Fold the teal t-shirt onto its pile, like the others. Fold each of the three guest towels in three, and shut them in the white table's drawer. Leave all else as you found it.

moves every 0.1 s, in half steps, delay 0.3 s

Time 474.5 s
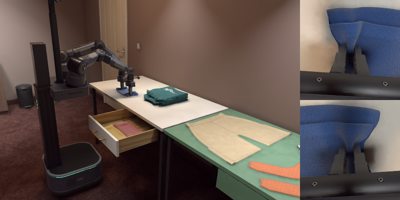C520 R457676783500600501556501417013e391582762 L434676821501600499557499418012e386563790

R500502496
hold
hold
R498498498500500500500 L498498498500500500500
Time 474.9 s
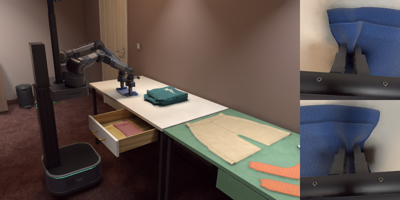C520 R457676783500600501556501417013e391583760 L434676821501600499557499418012e385564790

Re516484494
Re530470487
Re534466483
Re536468481
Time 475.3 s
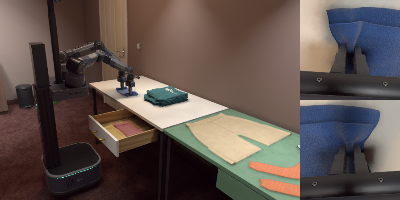C520 R457676783499600501556501417012e392581759 L434676820501600499557498418012e385563790

Re534470479
R500500498e532480481
Re520490488
hold
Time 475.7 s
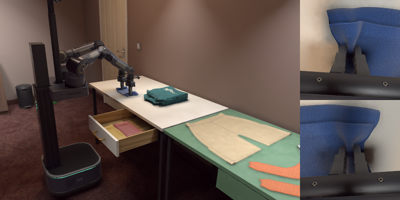C520 R457676783499600501556501417012e399573755 L434676820501600499557499418012e385563790

L498500500
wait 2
R500486498e492502504 L498488500
R500474498e482500508 L498474500
R498464498e478494508 L498464498502502500500
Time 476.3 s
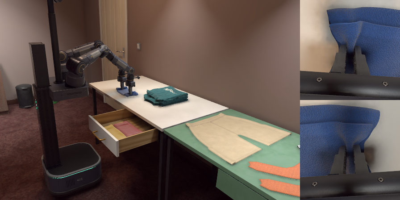C520 R457676783499600501556501417013e401571754 L434676820501600499557498418012e385563790

R498460498e480492506 L498460498
R500456498 L498456500
R500456498 L498454500500502502500
R500454498500502498500 L498454500
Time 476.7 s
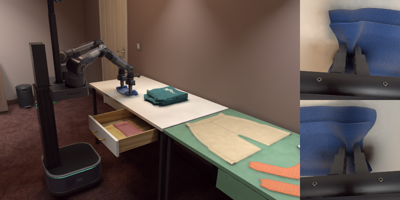C520 R457671783499600501556501417012e396569755 L434670820501600499557499418012e383558789

R500454498 L498456500
R500456498 L496458498502502500500
R500460496498500500500e492492500 L498460498
R500464496e488500504 L498464498
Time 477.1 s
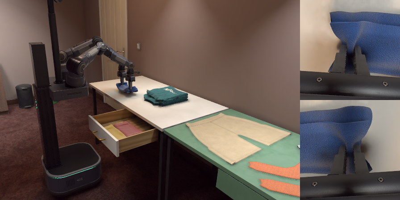C520 R458661783500600501555501417012e394563755 L434661820500600499556499417012e381552788

R500468498e490500504 L498468500502500502500
R500482498e498498500 L498480500
R500494498500502500500
hold
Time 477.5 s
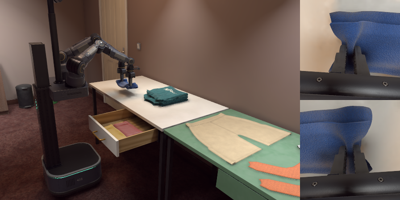C520 R458653783500600500555500417012e392562755 L434654820501600500555499417012e379548787

hold
hold
hold
hold
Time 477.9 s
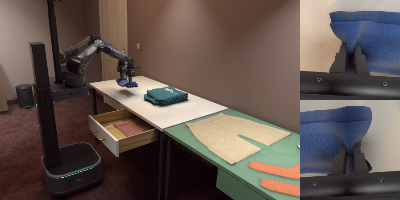C520 R458651783500600501555500416012e391561755 L434651820500600500555500417012e379547786

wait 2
B498498500
B495493500
B491487500
B487481500
B482476500
B479472501
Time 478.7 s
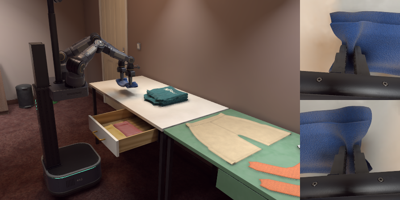C520 R457651781500600500555500416012e391561751 L433652818500600500555500417012e378547783

B476467501
B473463501
B471459500
B468455500
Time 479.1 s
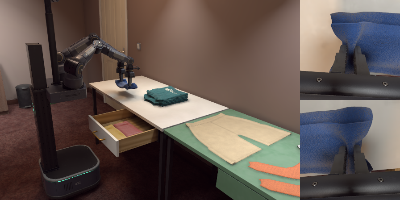C520 R457651769500600500555500416012e390561741 L433651806500600500555500417012e378547772

B465452501
B462448501
B461446501
B460445501
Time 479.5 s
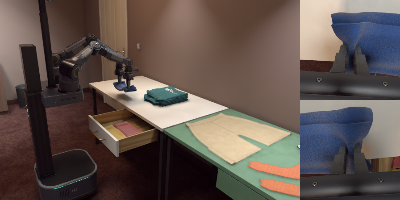C520 R456651744500600500555500416012e389561712 L432651781500600500555500417012e377547743

B459443501
B458442500
B458443500
B458442501
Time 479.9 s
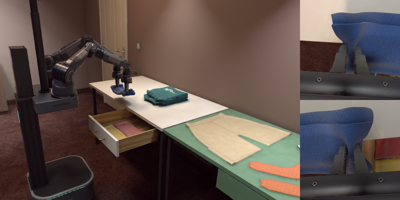C520 R454651715500600500555500417012e388561682 L430651752500600500556500417012e375547713

B458442501
B460444501
B461446501
B462448501
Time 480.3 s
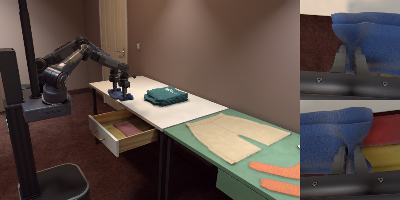C520 R453651687500600500555500417012e387561658 L429652724500600500556500417012e374547689

B464450500
B467454500
B469457501
B472462501
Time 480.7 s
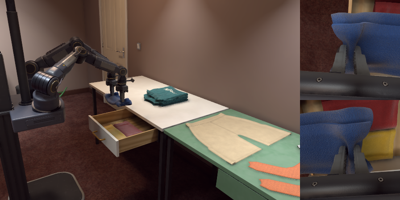C520 R452651655500600501556501417012e386561623 L427651692500600501556500417012e373547654

B474465500
B478470500
B482475501
B486480501
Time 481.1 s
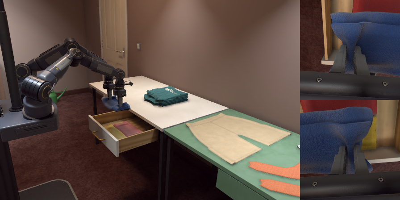C520 R451651632500600501556501417012e385561601 L426651669500600500556500417012e372547632

B490485500
R498498498 B494491500
hold
hold
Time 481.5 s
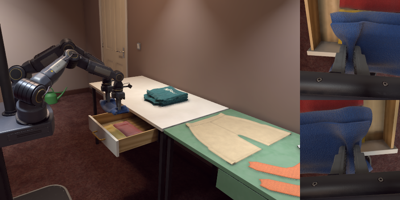C520 R451651621500600501556501417012e385561592 L426651658500600501556501417012e372548623

hold
hold
hold
hold
